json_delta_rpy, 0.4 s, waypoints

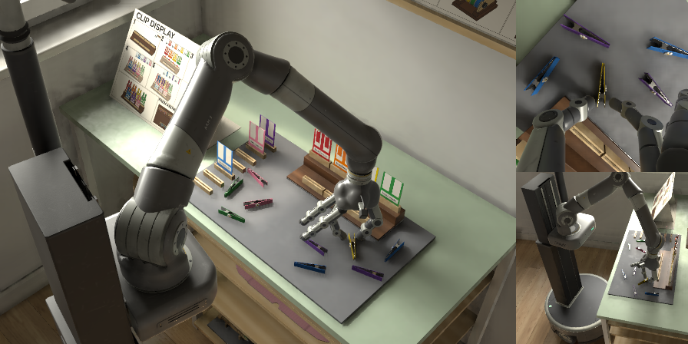R 588 -11 33, -9 -11 -99, -84 54 1, 24, tips 0 -25 176, 30 124 157, 0 22 178, -30 124 157. Base. Camera -231 -852 1361, 38 61 -69, 84 -54 0

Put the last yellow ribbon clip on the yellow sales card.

{"arm": {"position": {"x": 0.0, "y": 0.0, "z": -0.8}, "rotation": {"roll": 0.8, "pitch": 0.1, "yaw": 0.1}, "grip": 0.14, "thumb": {"thumb_x": 0.0, "thumb_y": 2.2, "thumb_z": 0.0}, "index": {"index_x": 0.0, "index_y": -0.6, "index_z": 0.3}, "middle": {"middle_x": 0.0, "middle_y": -2.0, "middle_z": 0.0}, "ring": {"ring_x": 0.0, "ring_y": -0.3, "ring_z": 0.2}}}
